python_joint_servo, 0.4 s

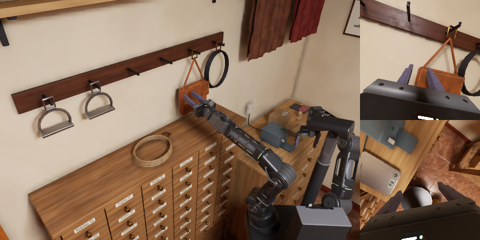R joints -18 25 -12 78 -15 81 10, 549 -199 1068, 0 0 -100, 0 -100 0, 110. L joints 50 -41 6 103 -121 -10 -66, 356 565 1527, 76 63 17, 63 -77 3, 44. Torso joints 537. Camera -914 543 2225, 83 5 -56, 5 -100 0
right.servo_j([-0.317, 0.432, -0.204, 1.357, -0.265, 1.413, 0.178])
right.gripper.move(0.110)
left.servo_j([0.872, -0.714, 0.105, 1.795, -2.111, -0.168, -1.150])
left.gripper.move(0.044)
torso.move(0.537)

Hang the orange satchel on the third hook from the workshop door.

right.servo_j([-0.316, 0.432, -0.204, 1.358, -0.265, 1.412, 0.177])
left.servo_j([0.383, -0.575, 0.193, 1.857, -2.271, 0.494, -1.048])
